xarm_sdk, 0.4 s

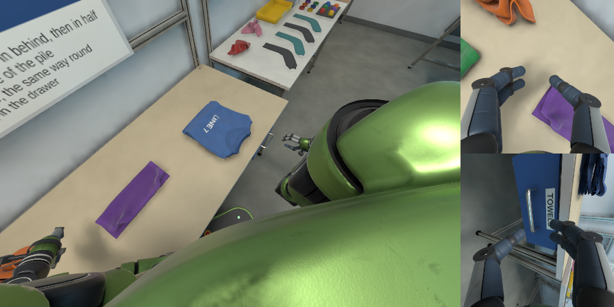R 381 -548 774, 73 46 -50, 42 27 87, 39, tips 0 -28 145, 12 28 147, -12 28 146. L 313 540 952, 34 46 -82, 89 -43 12, 38, tips 0 28 145, 12 -27 146, -12 -27 146. Base. Head -26 63. Camera 88 -28 1580, 41 -20 -89, -43 -90 0
right.set_servo_cartesian([380.7, -547.9, 774.2, 120.1, 0.0, 122.4])
right.set_gripper_position(262)
right.move_thumb(0.0, -28.4, 145.2)
right.move_index(11.5, 27.7, 146.5)
right.move_middle(-11.5, 27.5, 146.5)
left.set_servo_cartesian([313.4, 539.7, 952.2, 171.4, -33.9, 69.1])
left.set_gripper_position(258)
left.move_thumb(0.0, 28.3, 145.4)
left.move_index(11.5, -27.0, 146.3)
left.move_middle(-11.5, -27.3, 146.2)
base.move(0.0, 0.0, 0.0)
head.move(-25.7, 62.9)

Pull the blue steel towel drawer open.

right.set_servo_cartesian([392.4, -542.8, 759.8, 120.2, 0.1, 122.4])
right.set_gripper_position(175)
right.move_thumb(0.0, -22.9, 144.2)
right.move_index(11.5, 23.2, 146.0)
right.move_middle(-11.5, 23.0, 146.0)
left.set_servo_cartesian([313.4, 539.8, 952.1, 171.4, -33.9, 69.1])
left.move_thumb(0.0, 28.4, 145.4)
left.move_index(11.5, -26.9, 146.3)
left.move_middle(-11.5, -26.9, 146.1)
base.move(-0.2, 0.1, 0.0)
